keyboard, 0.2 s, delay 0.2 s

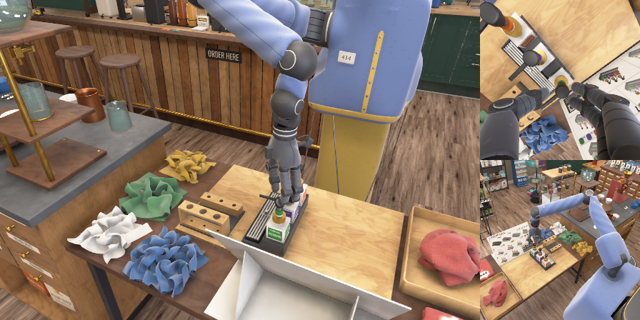R 105 589 714, 0 100 -2, 35 -2 -94, 38, tips 0 -31 177, 15 30 178, -15 29 178. Base. Camera 803, -1 56 83, 100 1 0

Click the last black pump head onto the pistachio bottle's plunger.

> d10 r27 w18
